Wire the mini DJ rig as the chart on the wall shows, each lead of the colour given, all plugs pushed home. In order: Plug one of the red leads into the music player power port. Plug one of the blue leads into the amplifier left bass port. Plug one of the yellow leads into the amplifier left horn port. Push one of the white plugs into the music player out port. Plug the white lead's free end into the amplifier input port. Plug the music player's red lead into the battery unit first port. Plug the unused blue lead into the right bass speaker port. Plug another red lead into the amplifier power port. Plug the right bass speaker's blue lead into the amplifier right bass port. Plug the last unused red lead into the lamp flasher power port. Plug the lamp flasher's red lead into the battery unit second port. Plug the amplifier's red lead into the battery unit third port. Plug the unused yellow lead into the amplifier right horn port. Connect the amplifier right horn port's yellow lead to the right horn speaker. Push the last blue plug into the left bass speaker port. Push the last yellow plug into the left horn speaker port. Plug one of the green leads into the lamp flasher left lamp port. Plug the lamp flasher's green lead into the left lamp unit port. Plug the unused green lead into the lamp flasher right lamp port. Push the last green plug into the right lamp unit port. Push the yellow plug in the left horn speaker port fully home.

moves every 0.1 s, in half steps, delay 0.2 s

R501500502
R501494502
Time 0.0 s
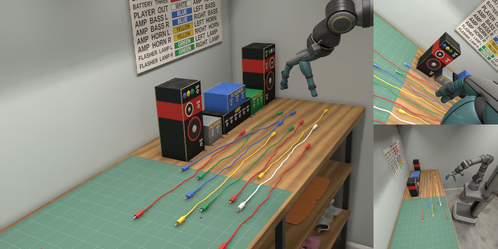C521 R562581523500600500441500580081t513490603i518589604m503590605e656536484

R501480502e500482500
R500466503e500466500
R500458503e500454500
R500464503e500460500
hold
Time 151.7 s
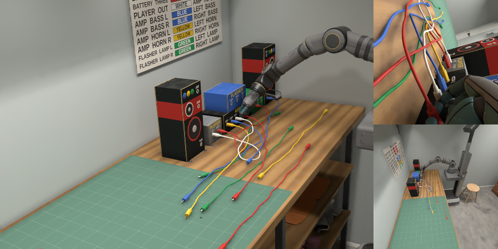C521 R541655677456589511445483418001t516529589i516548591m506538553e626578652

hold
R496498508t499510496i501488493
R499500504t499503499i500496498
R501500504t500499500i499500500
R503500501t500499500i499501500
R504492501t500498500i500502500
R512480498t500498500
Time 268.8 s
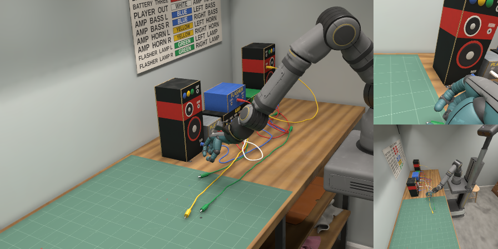C521 R500641553447583482470501595011t514523590i515556592m505536562e587546529

R479522401504450499500
R476526404504452501500
R477532413504454501500
R477538423503456501500
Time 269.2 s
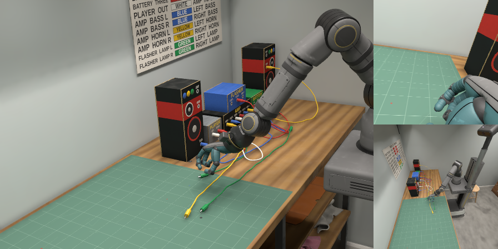C521 R498644537454584471446499584011t514523590i515556592m505536562e586547528

R479538442503464501500
R483536459501472502500
R490524478500482500500
R495514491500490500500
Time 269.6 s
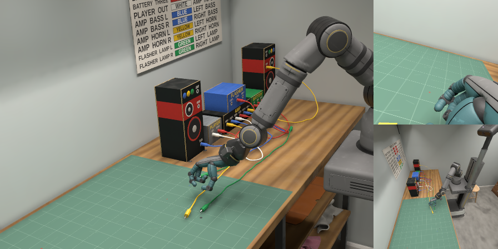C521 R494650523462585463427497568011t514523590i515556592m505536562e581551530

hold
R501500502
hold
hold
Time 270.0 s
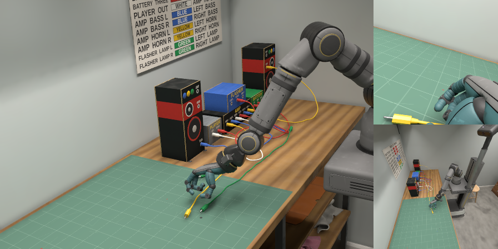C521 R493653520465585461422496562011t514523590i515556592m505536562e578554532

R490508495500486500500
R479516488500472500500
R472526482500462500500
R471528479498456501500
R475532477498456501500
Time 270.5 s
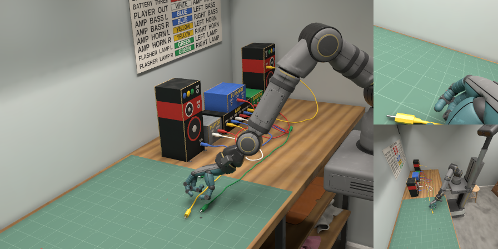C521 R492655519467585459419496558011t514523590i515556592m505536562e577555534

R477532478498460501500
R481530481498472501500
R488526485
hold
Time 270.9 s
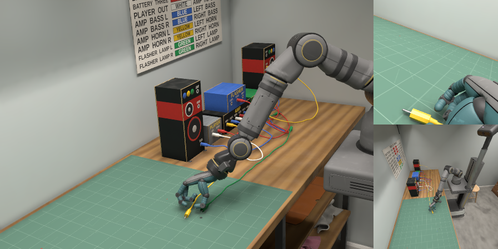C521 R488660515478585452407497538011t514523590i515556592m505536562e571562545

hold
R500504500
Rt499500501
Rm500500501
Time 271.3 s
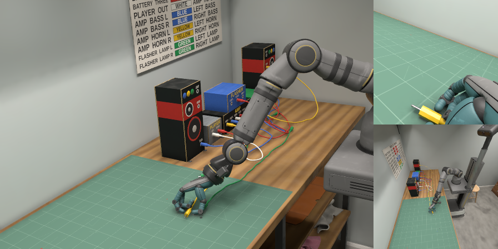C521 R486662513481585451405497531011t515523590i515556592m505536562e569566548

Rt499502501i500497500
Rt499505501i500495500
hold
Rt499504500i500495500
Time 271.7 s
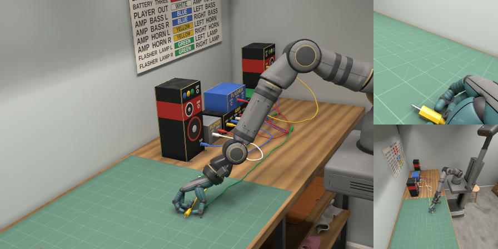C521 R486662513481585450405497531010t515523590i515555592m505536562e569566548

Ri501495500
Rt499502500i501495500
Rt499498500i500499499
Rt499501499i500498498m500500499
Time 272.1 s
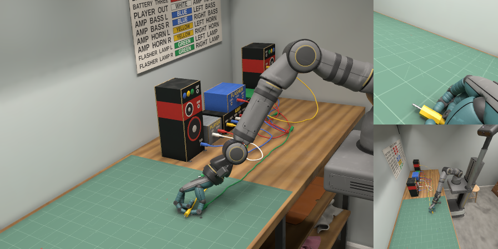C521 R486663513481585450405497531004t516527590i515550592m505536562e569566548

Rt500504498i501495497m500500497
Rt499506497i501494496
Ri501494497m500500497
Rt500507498i501493497m500500497
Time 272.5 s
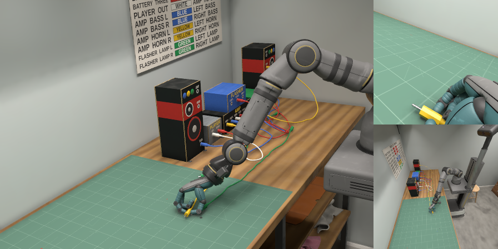C521 R486663513481585450405497531003t516527590i515548591m506537561e569566548

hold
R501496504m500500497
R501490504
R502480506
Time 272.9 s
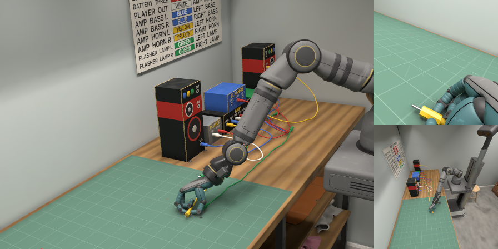C521 R486663513481585450405497531002t516527589i516547591m506537558e569566548

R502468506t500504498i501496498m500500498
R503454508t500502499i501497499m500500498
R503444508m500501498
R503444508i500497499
